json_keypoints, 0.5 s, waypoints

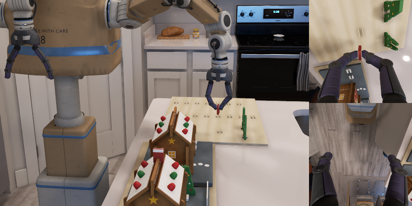R 347 7 290, 0 0 -100, 0 100 0, 126, tips 0 -74 146, 0 74 147. L 120 621 124, 0 0 -100, 17 99 0, 2, tips 0 8 146, 0 -10 146. Base. Camera 1588 587 604, -94 -13 -30, -13 99 -2
{"right": {"points": [347.4, 7.7, 410.4, 347.2, -65.8, 290.7, 347.2, 80.3, 290.2], "thumb": [0.0, -74.4, 146.1], "index": [0.0, 73.6, 146.7]}, "left": {"points": [120.5, 620.6, 244.2, 122.1, 631.9, 124.3, 118.4, 610.1, 124.2], "thumb": [0.0, 8.3, 145.9], "index": [0.0, -10.4, 146.0]}, "base": [0.0, 0.0, 0.000]}

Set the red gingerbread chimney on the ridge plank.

{"right": {"points": [347.7, 7.3, 410.3, 347.6, -66.0, 290.5, 347.6, 80.1, 290.2]}, "left": {"points": [247.7, 573.5, 317.0, 253.7, 579.9, 196.8, 239.0, 565.6, 197.1], "thumb": [0.0, 0.5, 142.6], "index": [0.0, 1.5, 140.9]}, "base": [0.0, 0.1, 0.000]}
